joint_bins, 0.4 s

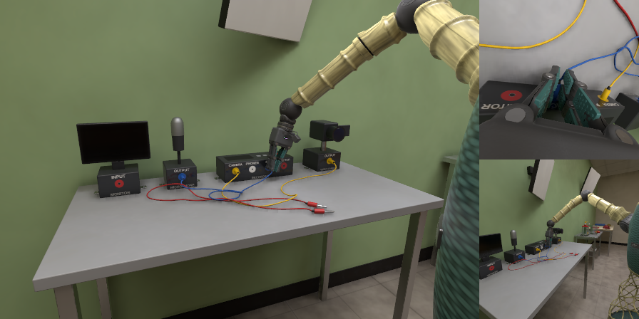R joints 141 43 2 95 -20 -43 20, 746 -488 59, 12 32 -94, 52 79 33, 11. Torso joints 546. Base. Camera 209 443 372, 58 -77 -26, -80 -60 0

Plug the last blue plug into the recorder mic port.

129 128 127 128 128 126 128 61 128 128 128 128
